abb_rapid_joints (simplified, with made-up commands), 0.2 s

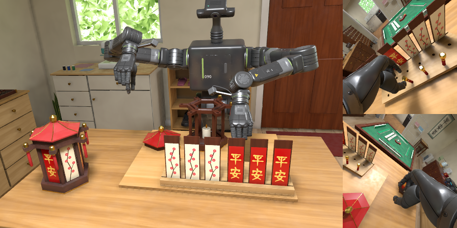R joints 123 66 -95 108 -100 76 -137, 510 -314 289, 6 0 -100, 100 1 6, 19, tips 15 23 124, 15 71 126, 7 43 74, -10 40 66, -22 39 60. L joints 105 27 -105 89 60 -62 73, 619 95 123, 6 0 -100, -100 0 -6, 16, tips 15 -26 124, 16 -69 125, 7 -43 74, -9 -40 66, -21 -39 59. Torso joints 240. Base. Camera 1505 74 589, -91 -21 -37, -20 98 -6
T_ROB_R: MoveAbsJ [123.3,65.9,-94.6,107.6,-99.9,76.4,-137.3], v10, fine, tool0;
T_ROB_R: g_MoveTo 18.9;
T_ROB_R: Set_thumb [14.8,23.4,124.2];
T_ROB_R: Set_index [15.0,71.2,125.9];
T_ROB_R: Set_middle [6.5,43.4,74.3];
T_ROB_R: Set_ring [-9.7,40.2,65.7];
T_ROB_R: Set_little [-21.6,39.0,59.6];
T_ROB_L: MoveAbsJ [105.1,27.4,-105.4,88.8,59.8,-62.4,73.1], v10, fine, tool0;
T_ROB_L: g_MoveTo 15.9;
T_ROB_L: Set_thumb [15.2,-25.5,124.4];
T_ROB_L: Set_index [15.5,-69.5,125.1];
T_ROB_L: Set_middle [6.7,-43.3,74.3];
T_ROB_L: Set_ring [-9.5,-40.3,65.5];
T_ROB_L: Set_little [-21.3,-38.9,59.4];
Set_torso [239.8];
Set_base [0.0,0.0,0.0];

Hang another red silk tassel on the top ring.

T_ROB_R: g_MoveTo 18.6;
T_ROB_R: Set_thumb [15.0,23.4,124.2];
T_ROB_R: Set_index [14.4,70.0,125.6];
T_ROB_R: Set_middle [6.5,43.4,74.4];
T_ROB_R: Set_ring [-9.7,40.4,65.7];
T_ROB_R: Set_little [-21.4,39.0,59.6];
T_ROB_L: MoveAbsJ [103.8,27.2,-105.7,88.7,58.4,-61.8,74.0], v80, fine, tool0;
T_ROB_L: g_MoveTo 9.9;
T_ROB_L: Set_thumb [15.2,-30.6,124.4];
T_ROB_L: Set_index [15.5,-65.9,125.1];
T_ROB_L: Set_middle [6.6,-43.4,74.4];
T_ROB_L: Set_ring [-9.5,-40.3,65.4];
T_ROB_L: Set_little [-21.0,-38.9,59.3];
Set_base [0.0,0.1,0.0];
